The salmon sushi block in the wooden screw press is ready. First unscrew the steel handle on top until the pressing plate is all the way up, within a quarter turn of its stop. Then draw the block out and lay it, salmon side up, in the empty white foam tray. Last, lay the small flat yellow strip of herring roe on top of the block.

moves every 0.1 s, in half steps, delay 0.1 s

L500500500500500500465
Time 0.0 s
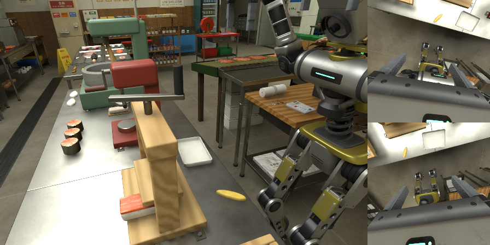C528 R543514442500600500468500595110e582484497 L578501388500600500468500595109e637481367

L482510504516494502500e484510474
L451528511542484504500e464530434
L429538511560472508500e459548406
L422538513565462512500e468562392
L422532517567454514500e482570394
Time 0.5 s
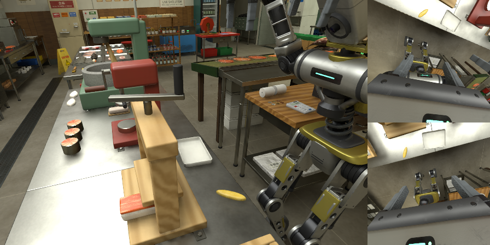C528 R543514442500600500468500595110e582485497 L562508391488590541450459576075e630490349

L422528517567452514500
L422526515569454513500
L423522511571456511500
L427520509571458511500
L429518505571462511500e507564448
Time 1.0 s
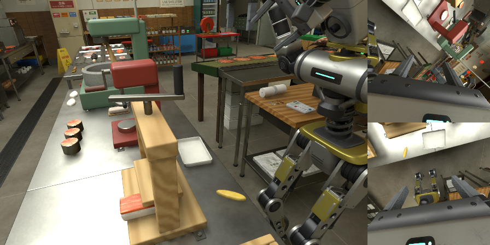C528 R543514442500600500468500595110e582485497 L544514395459553574436425518075e631507329

L433516504571466509500e498566456
L436514502571470509500e486576458
L440514498568470504500
L442516492564470500500
L447518491561470496500
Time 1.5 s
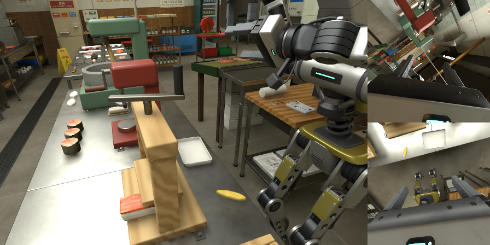C528 R543514442500600500468500595110e582484497 L527518395435501576444432452075e626527319

L449522489557468489500
L453524485550464483500
L455526484544460478500
L457526484541454474500e458542514
L458532482537450469500
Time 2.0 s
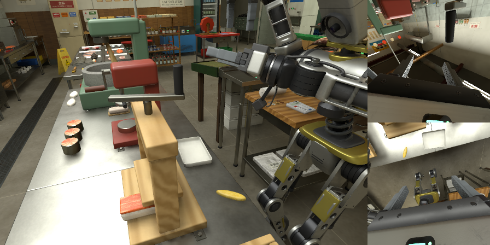C528 R543514442500600500468500595110e582484497 L514525391411486543462472412075e616546320

L460534480533446471500
L464534478531444475500
L460526482524454482500
L447514489513472489500
L438506494505488494500
